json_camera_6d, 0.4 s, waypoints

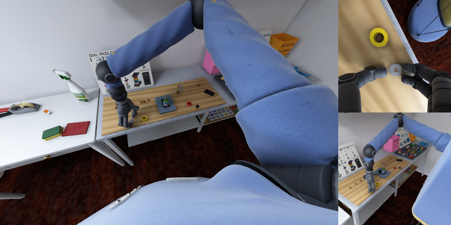R -248 52 741, 0 62 79, -27 76 -59, 32, tips 0 -28 159, 15 27 160, -15 26 161. Base. Camera 637, 0 -61 -79
{"arm": {"position": [-0.248, 0.052, 0.741], "rotation": [0.962, 0.216, -0.169, -0.274, 0.757, -0.594], "gripper": 0.032, "thumb": [0.000, -0.028, 0.159], "index": [0.015, 0.027, 0.160], "middle": [-0.015, 0.026, 0.161]}, "base": [0.000, 0.000, 0.000]}

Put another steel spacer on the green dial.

{"arm": {"position": [-0.247, 0.056, 0.746], "rotation": [0.962, 0.217, -0.167, -0.274, 0.757, -0.593], "gripper": 0.030, "thumb": [0.000, -0.026, 0.159], "index": [0.015, 0.024, 0.160], "middle": [-0.015, 0.024, 0.161]}, "base": [0.000, 0.000, 0.000]}
